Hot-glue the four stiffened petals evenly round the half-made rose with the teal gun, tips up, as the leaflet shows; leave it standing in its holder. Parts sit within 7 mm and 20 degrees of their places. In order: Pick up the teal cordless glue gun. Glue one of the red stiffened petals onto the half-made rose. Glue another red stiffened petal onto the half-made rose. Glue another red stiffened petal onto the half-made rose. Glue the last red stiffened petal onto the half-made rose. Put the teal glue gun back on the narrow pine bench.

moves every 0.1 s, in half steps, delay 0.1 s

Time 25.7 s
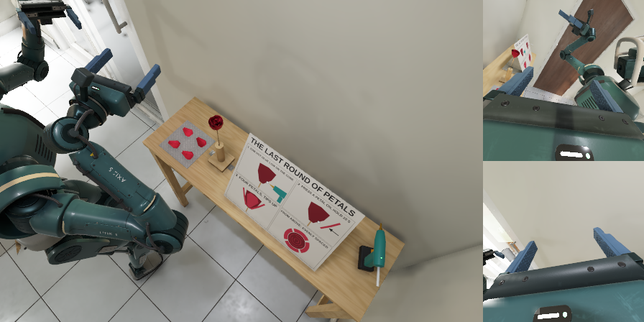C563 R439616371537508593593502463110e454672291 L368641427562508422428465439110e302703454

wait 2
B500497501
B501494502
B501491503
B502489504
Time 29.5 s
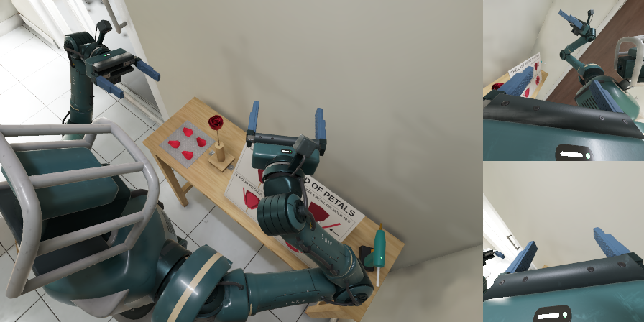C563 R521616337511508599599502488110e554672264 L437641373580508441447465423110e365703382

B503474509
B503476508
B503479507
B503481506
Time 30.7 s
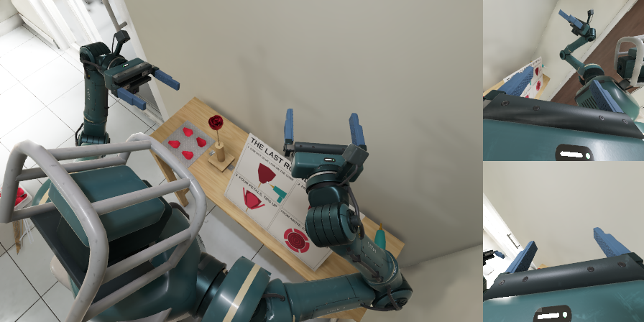C563 R535616333507508599600502493110e574672262 L450641365583508445450465420110e379703370

hold
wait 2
R506502518502504499500 L506512502500498506500
R514506541505508497497 L512526503501494513494
R522510566508512494500 L517542506501490521500
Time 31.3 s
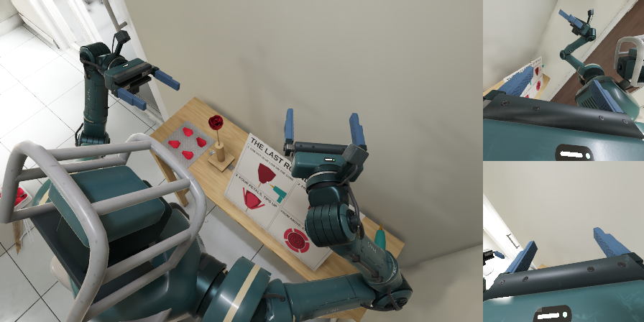C563 R536616334508507599600502492110e574672263 L451642365583509445451464420110e379702370

R528514582513516491497 L522552510501488527490
R529522594518520486500e481542542 L524562510502486532500
R529532596522522479496e475558539 L524566512502484533495
R522546582529518468500 L521568514504482534500
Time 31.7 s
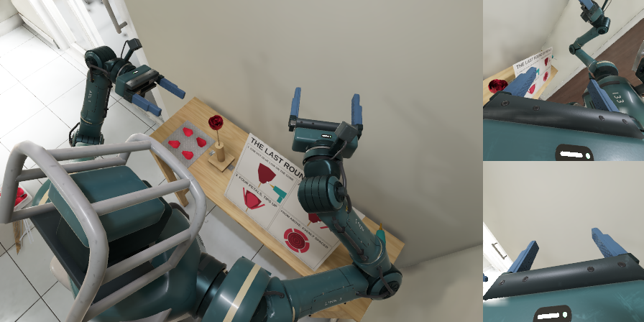C563 R541619350519498598598497481104e571678269 L455652367584524452465458417100e374701369

R517560562532510457496 L519568513504482534496
R509574536528494449500 L515568512504480532500
R502582515518480447497 L511566515504480532495
R500588500508470446500 L506564516504478532500
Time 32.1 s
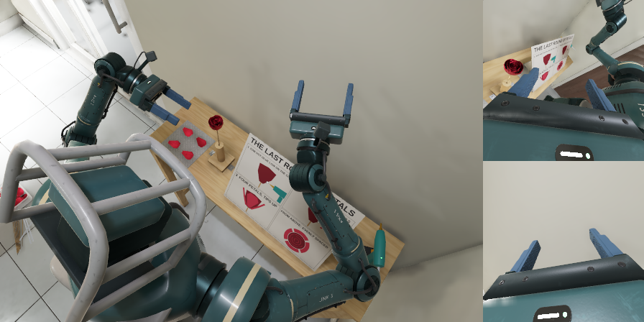C563 R544630364520472594593476472096e567694265 L459666369581545464487454412091e369698369

R504590493501464451497 L504562518504478532495e489488501
R517592482494458453500 L499562518505476530500
R531588469491456456500 L497560518505476530495
R549576453487460462500 L493556519505476528500
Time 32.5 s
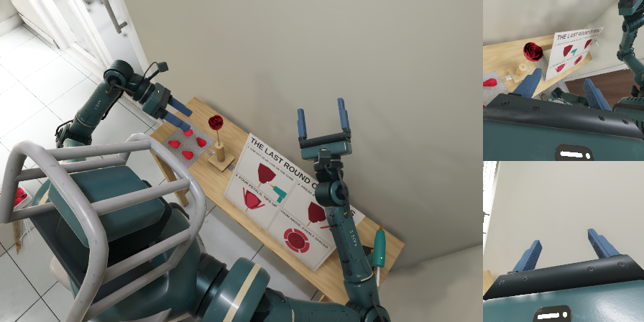C563 R546649363486469594582444493090e569692242 L460680373574564478511456411081e366695369

R563566442484466465495 L491554518507476529495
R571556436479474468500 L489552520507474527500
R573554434475480471500 L487548519508472525495
R577554433468486471500 L482546520508472525500
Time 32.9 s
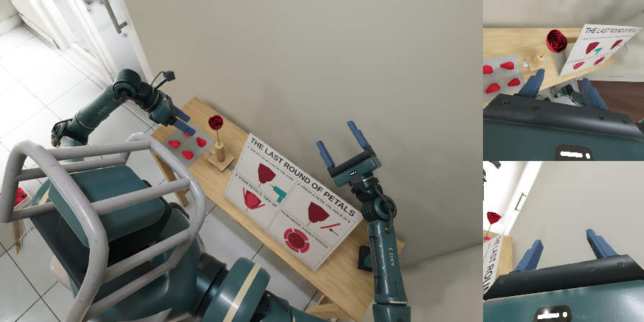C563 R558664352458486590564425518085e571676228 L458691377562578493535465413071e364693369

R577556435464490472496 L480542520510472525495
R581558436460496473500 L478540521510470523500
R581562436457502474500 L477536519511470520494
R579566434455506476500 L475532518514470518500
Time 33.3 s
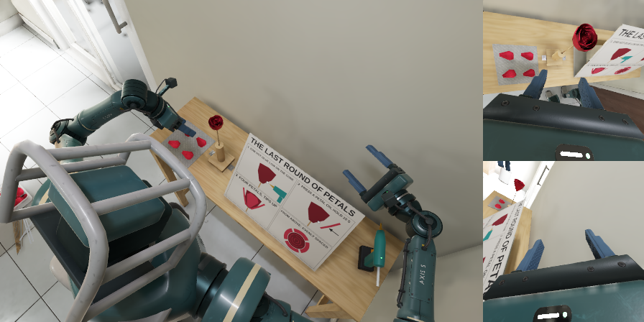C563 R575676339452517586546422542081e570668222 L454700381547588511558478421061e364691370

R577568435455510476496 L475528518514470518497
R577572435455512476500 L477524517512472516500
R575574433452512477500 L480518513509476513500
R569576427452510479500 L485512509508482508500
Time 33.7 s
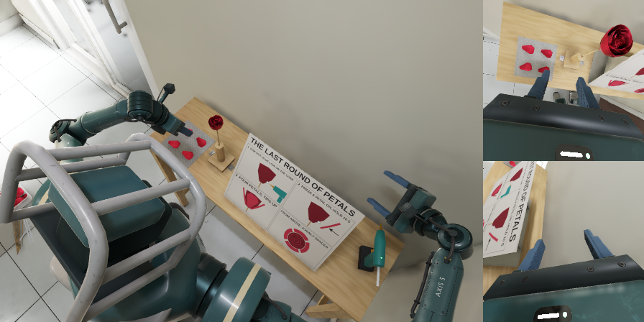C563 R591690325463551577536431563077e570665220 L449706385532591527575493434052e365691370

R561576423453508482497 L488508505507488506500e501496502
R555578417453506483500 L493506502503494503500e499492502
R547576415452504485500 L498500501501496502497
R538572411451502489500 L500500500500500500497
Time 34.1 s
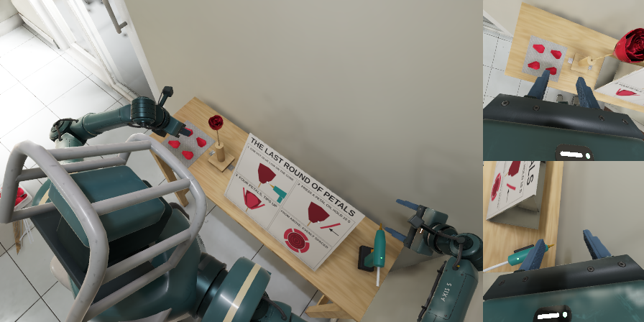C563 R604706309476579557532451581074e569665219 L446708386525590535581500442052e365690371

R528570408452498494497
R519560412457496497500
R514550423463496499500
R511536441471498499500
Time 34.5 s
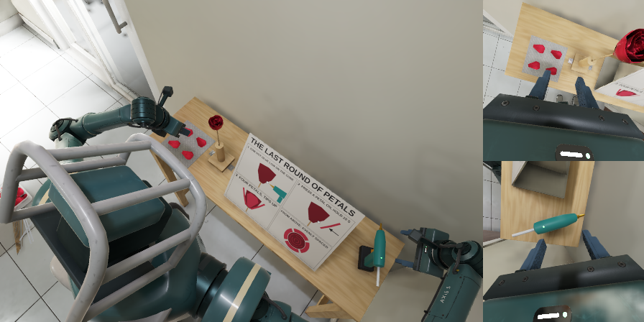C563 R611720291480594528530478593071e570666220 L446708386525590535581500442049e365690371

R506526460482498499500
R503514480490498499500
hold
hold
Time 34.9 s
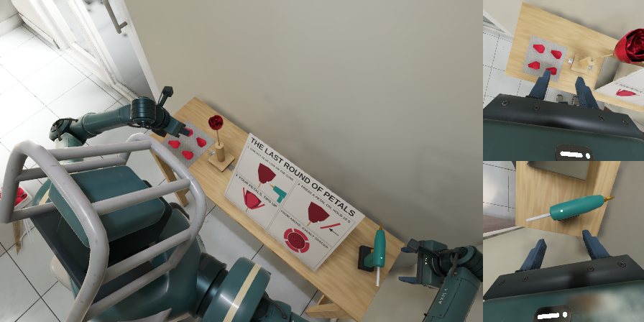C563 R613726281481597513528492596071e570667221 L446708386525590535581500442049e365690371

R500498500
hold
hold
R502506507498500506500
R505514514495500513500e514514541
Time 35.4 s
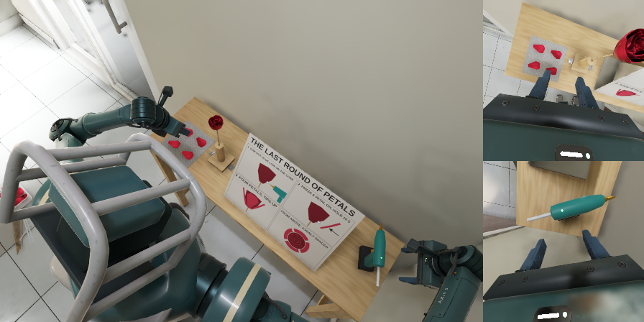C563 R613726281480597513528493596071e570667221 L446708386525590535581500442049e365690371

R506522524491498518500e520526567
R505524530488496522500
R498536531487496526500
R492542529491498527500
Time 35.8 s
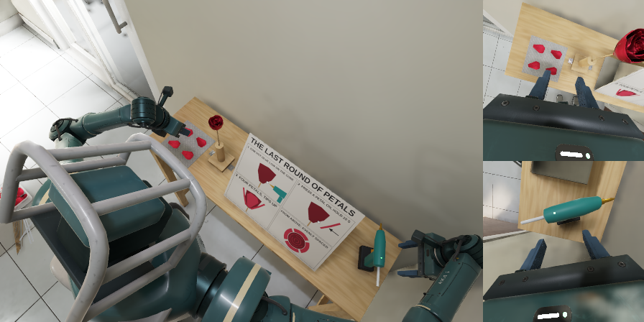C563 R614730286467594506526503596071e573672233 L446708386525590535581500442049e365690371

R480548520496498522500
R471548507502500515497
R468544502507500514500
R472538503507500514496
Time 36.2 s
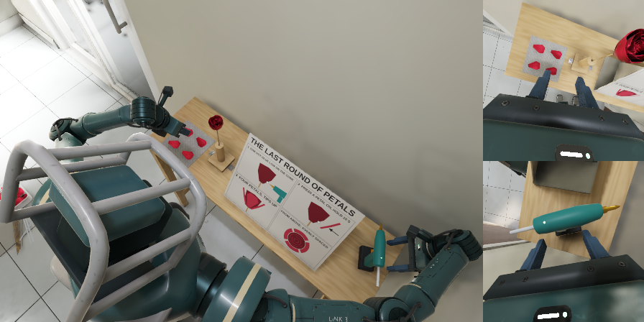C563 R609740290453588504525509596068e574678246 L446708386525590535581500442049e365690371

R476534506504500516500
R476532506502500515500
R474530504503502513500
R474526504504502509500
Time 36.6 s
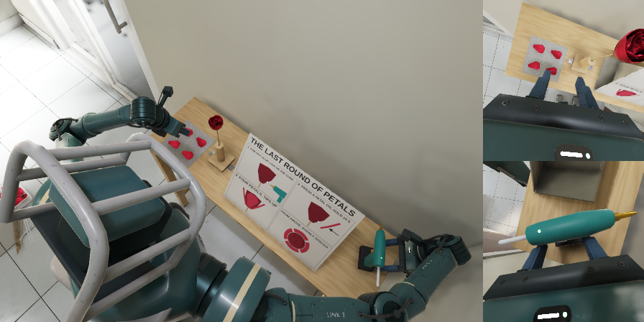C563 R604747291444582507524508597066e573683248 L446708386525590535581500442049e365690371

R477524502504504509500
R481520503502504507497
R487512503501502504500
R496504501
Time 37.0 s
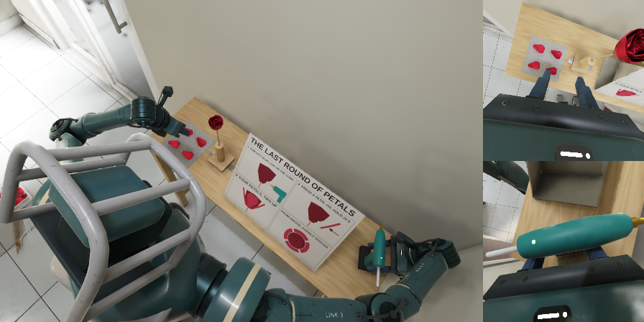C563 R599752291439579510526508596063e572686248 L446708386525590535581500442049e365690371

hold
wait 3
R500500500500500500495
hold
hold
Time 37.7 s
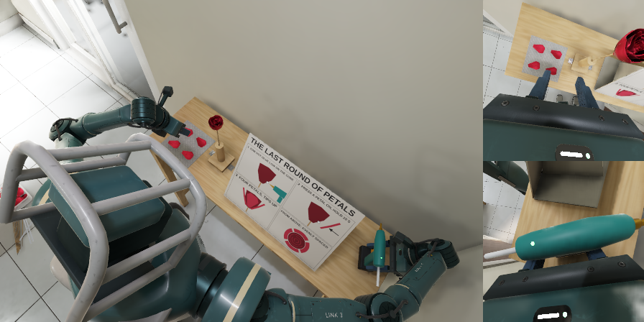C563 R599752291439579510526508596061e572686248 L446708386525590535581500442049e365690371

hold
R500500500500500500486
hold
hold
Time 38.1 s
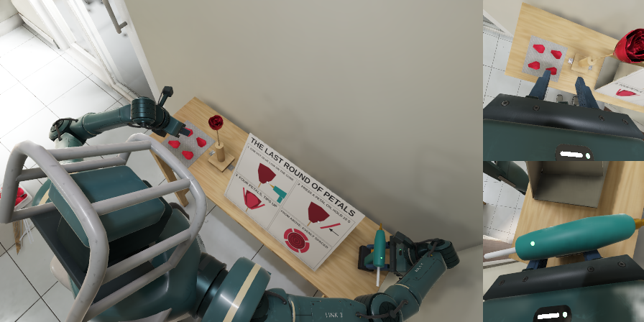C563 R599752291439579510526508596050e572686248 L446708386525590535581500442049e365690371

hold
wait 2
R495482497
R488464489
R475448477
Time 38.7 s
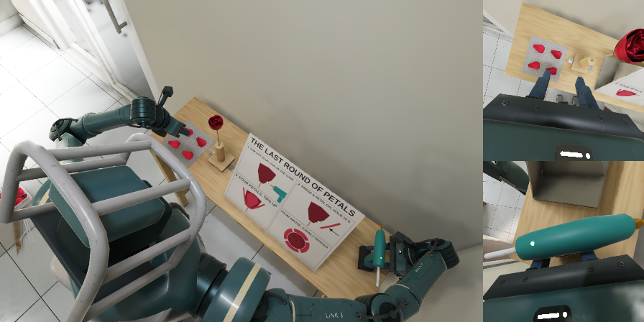C563 R599751291439579509525508596045e572686246 L446708386525590535581500442049e365690371

R459440469500502500500
R438438461502504499500
R425438456502506499500
R415438453502506501500
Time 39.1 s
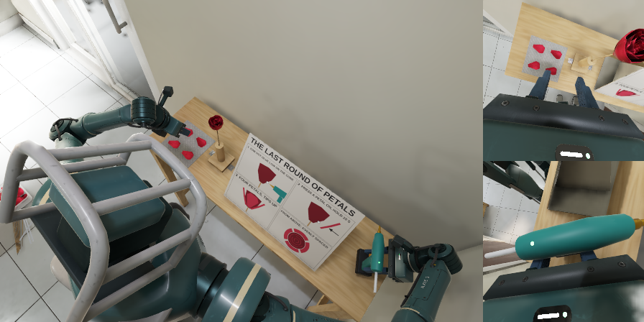C563 R590740285440579511527507596045e571677228 L447708386525590535581500442049e365690371

R414440457502506501500
R410444466502506501500
R402450479502506501500
R397462500502508501500
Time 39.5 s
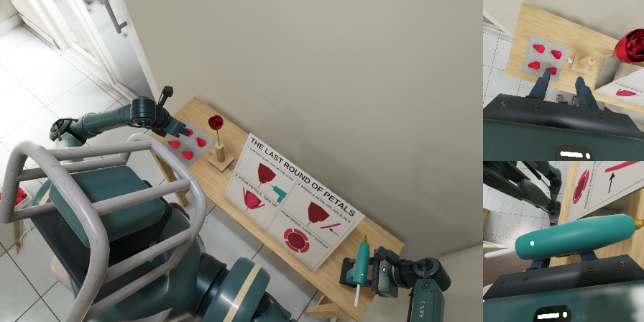C563 R572728276441579514531506595045e565657210 L446708386525590535581500442049e365690371

R395474520502508501500
R401486540504508501500
R407498556504508501500
R414506568502510501500
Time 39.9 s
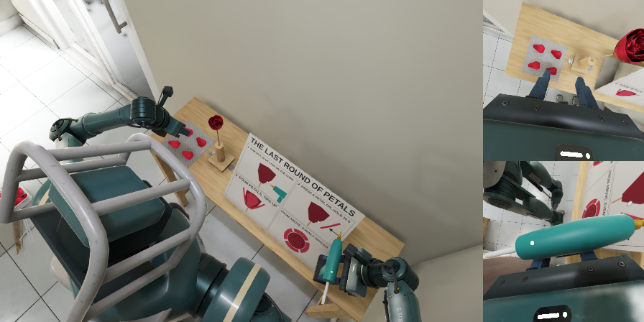C563 R551723279442579519536504593045e560647204 L446708386525590535581500442049e365690371

R416512575502510501500
R418514578502508499500
R420514578504508499500
R420514578504508499500
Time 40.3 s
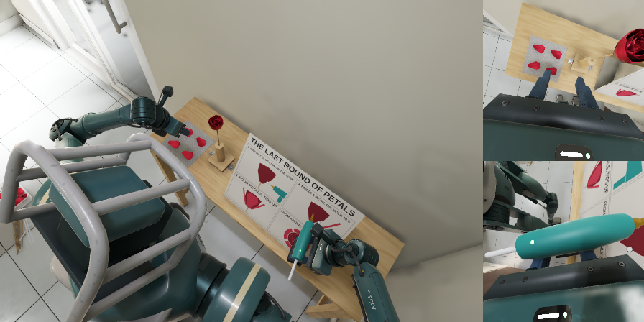C563 R533725294443579523542504591045e565656210 L446708386525590535581500442049e365690371

R420514578504508499500
R420514576502508499500e520594575
R423514573502508499500e514584582
R437510560502508499500
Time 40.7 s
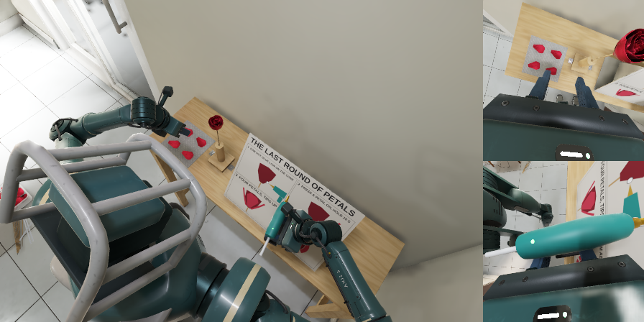C563 R516728310445579528547501588045e570675223 L446708386525590535581500442049e365690371

R451508547502506501500
R467506533502504501500
R480504522
R491500510
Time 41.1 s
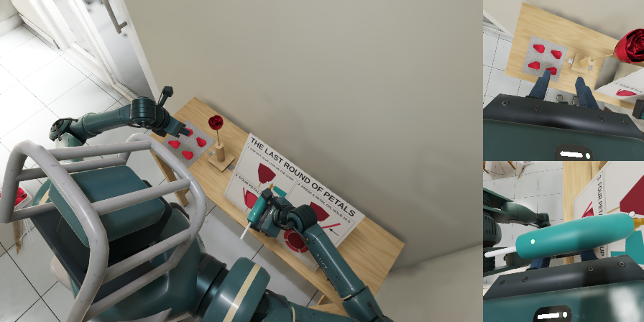C563 R505730320447579531550500587045e570687236 L446708386525590535581500442049e365690371

hold
hold
hold
B500503499
B499507497
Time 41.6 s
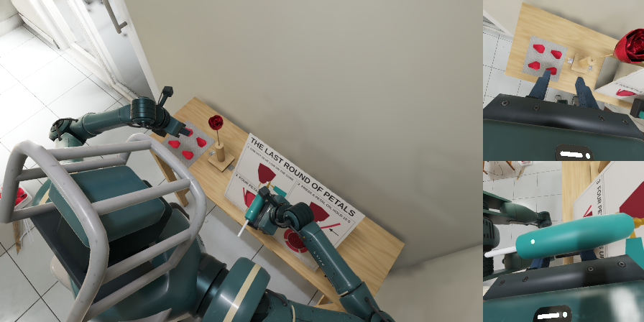C563 R504730321447579531550500586045e570688238 L446708386525590535581500442049e365690371

B498513494
B497518492
B496523490
B496527488
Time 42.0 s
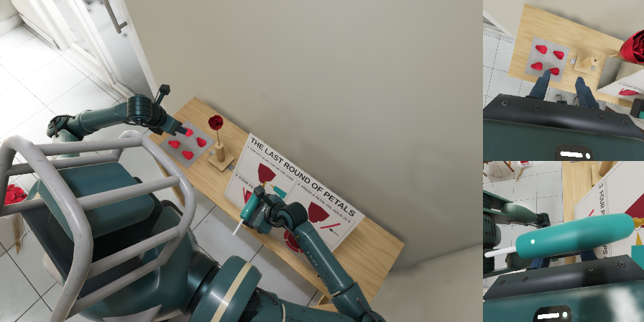C563 R499730322447579532552500585045e565688238 L443708388526590534580500440049e362690374

B496531486
B495534485
B494536485
B494538484
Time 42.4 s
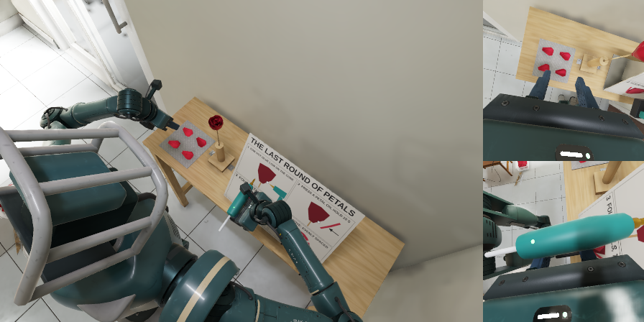C563 R489730325449579534555500583045e552688238 L436708393527590533578500437049e355690381

B495539483
B495539483
B495537483
B495536484
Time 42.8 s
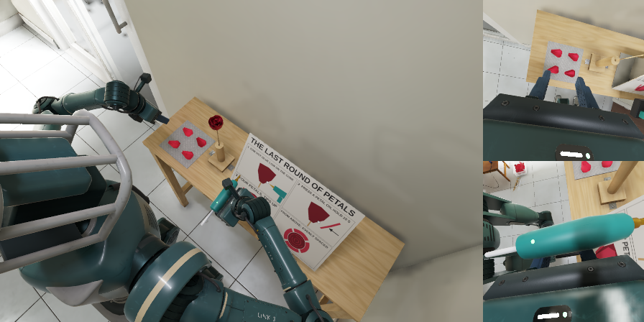C563 R477730329450579537559500581045e536688239 L427708400529590532575500433049e345690392

B495533485
B495531487
B496527488
B497523490
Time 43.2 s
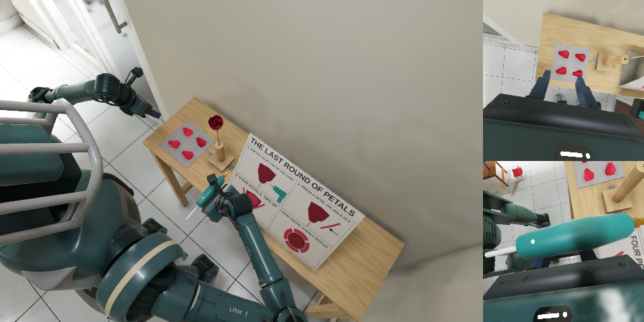C563 R467730333452579539563500578045e521688240 L420708406530590530572500430049e337690401

B497518492
B498513494
B499508496
hold
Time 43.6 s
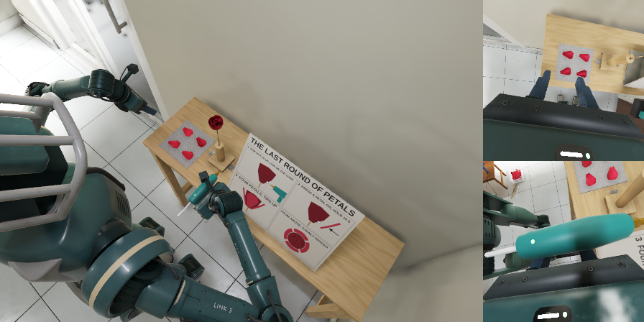C563 R462730335453579540564500577045e513688242 L416708409531590530570500429049e333690407

hold
hold
hold
hold
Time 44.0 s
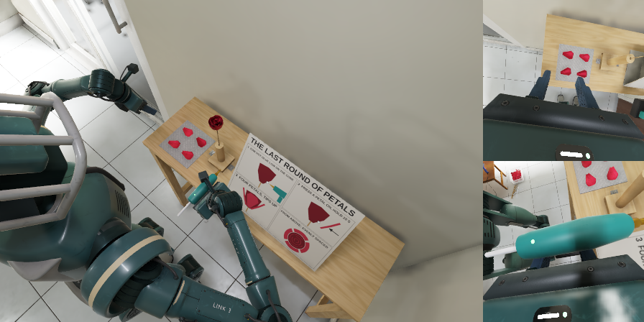C563 R462730335453579540564500577045e512688242 L416708409531590530570500429049e333690408

L502510499496492501500
L505520495491480502500e511502505
L508532494487468501500e515500506
L510538492484460498500
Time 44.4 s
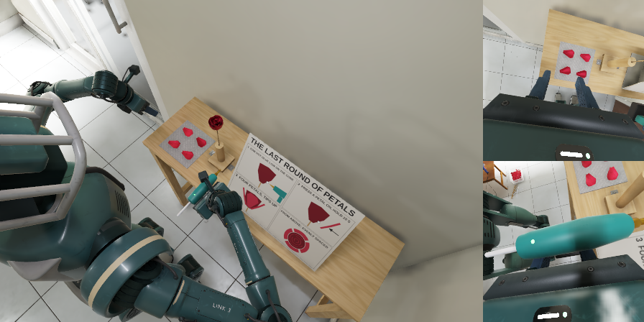C563 R462730335453579540564500577045e512688242 L417711408527592529576498435049e334691408

L518544488486454490500
L524548488490450483500
L528548487491446479500
L529548485491446479500
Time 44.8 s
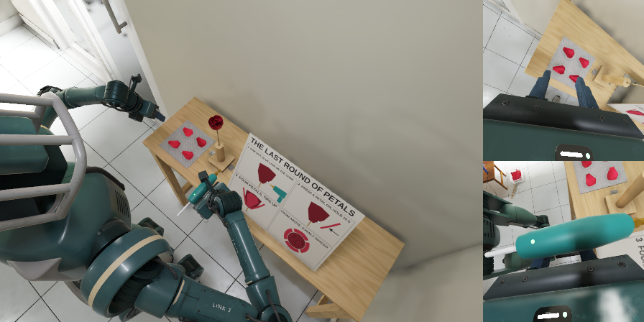C563 R462730335453579540564500577045e512688242 L421720406525592529593486465049e338696407

L531546483488446482500e527536484
L532546481485446486500e533522492
L532544479480446489500e537510499
L533544478477446492500e540514498
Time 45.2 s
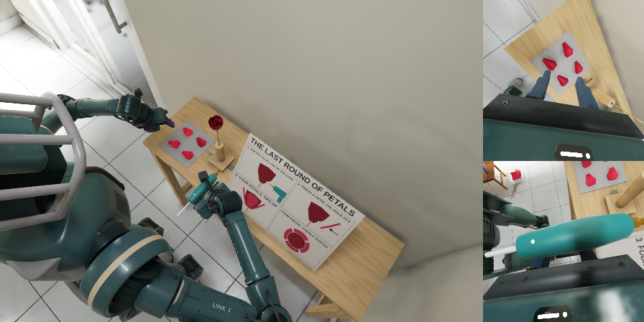C563 R462730335453579540564500576045e512688242 L427730402524592530596473505049e344703404

L533544478476446496500e544512499
L533544478476446498500e548506500
L531542477477446500500e549508496
L531540475477446502500e549518486
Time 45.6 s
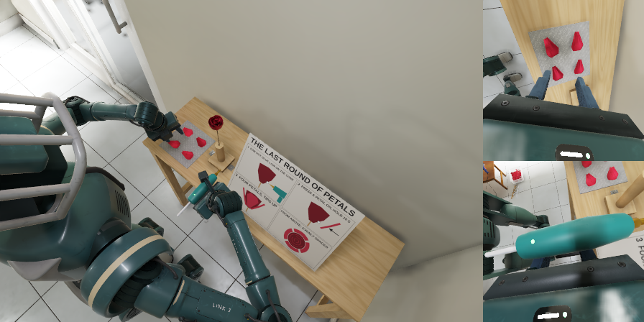C563 R462730335453579540564500577045e512688242 L434739398517596522585475546049e353705403

L531542475476448504500
L530544479476452506500
L525548482479460509500
L520548487481470509500
